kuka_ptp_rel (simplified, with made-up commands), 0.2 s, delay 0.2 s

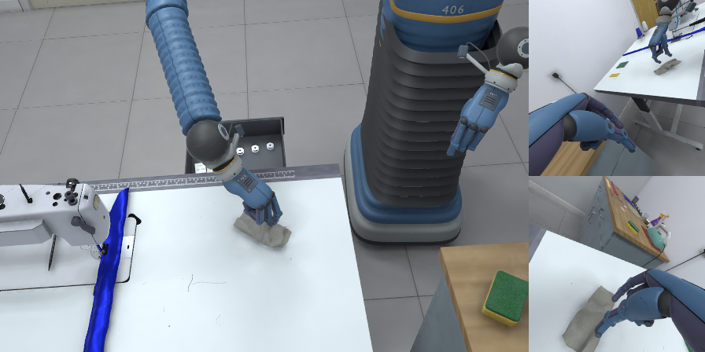R joints -42 109 37 99 129 -48 -52, 689 -519 168, -3 -1 -100, 53 85 -2, 28, tips 16 11 144, 15 74 142, 6 34 80, -9 31 70. L joints 103 34 -87 128 59 -68 77, 579 -80 280, 0 -21 -98, -88 46 -10, 12, tips 17 -23 144, 15 -65 142, 6 -34 82, -9 -31 71. Torso joints 238. Camera 1383 -429 1148, -64 -6 -77, -3 100 -5

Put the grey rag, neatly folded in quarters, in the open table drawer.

R: PTP_REL {A1 0.09, A2 -0.01, A3 -0.02, A4 0.09, A5 -0.10, A6 0.02, A7 0.14}
R: GRIP(28.9)
L: GRIP(10.7)
